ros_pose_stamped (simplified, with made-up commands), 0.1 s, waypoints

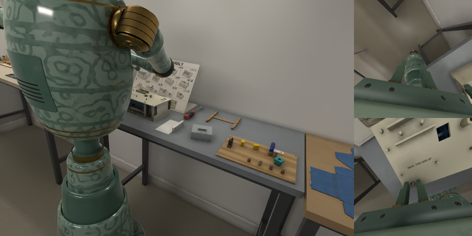R 347 121 960, 0 0 -100, -23 -97 0, 19. L 254 387 1023, 0 0 -100, 61 -79 0, 38. Base. Camera -461 -666 1332, 80 43 -42, 50 -86 7
right_pose: {position: {x: 0.3475, y: 0.1208, z: 0.9601}, orientation: {x: 0.993, y: -0.116, z: 0.000, w: 0.001}}
right_gripper: {position: 0.0194}
left_pose: {position: {x: 0.2542, y: 0.3875, z: 1.0231}, orientation: {x: 0.947, y: 0.321, z: 0.000, w: 0.001}}
left_gripper: {position: 0.0381}
base: {forward: 0.0000, left: 0.0000, turn_left: 0.000}

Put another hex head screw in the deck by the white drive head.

right_pose: {position: {x: 0.3442, y: 0.0928, z: 0.9788}, orientation: {x: 0.994, y: -0.108, z: 0.001, w: 0.000}}
left_pose: {position: {x: 0.2541, y: 0.3873, z: 1.0233}, orientation: {x: 0.947, y: 0.321, z: 0.000, w: 0.001}}
